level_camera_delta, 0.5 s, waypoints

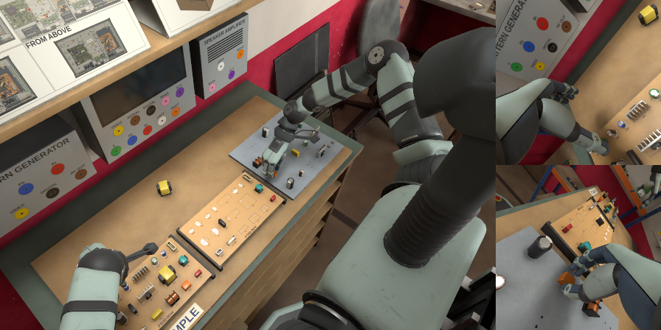R 105 857 669, 1 100 -1, -66 0 -75, 22, tips 13 22 105, 20 57 106, 5 58 105, -8 34 55. L -288 748 301, 0 100 0, 75 0 -66, 81, tips 13 10 103, 18 -89 104, 3 -89 105, -11 -90 102. Base. Camera 904, 2 78 63, 100 -3 0

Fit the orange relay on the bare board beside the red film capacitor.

R500509501500500500478t501514497i499490498m500492498r500500498 L500500500 B500500500
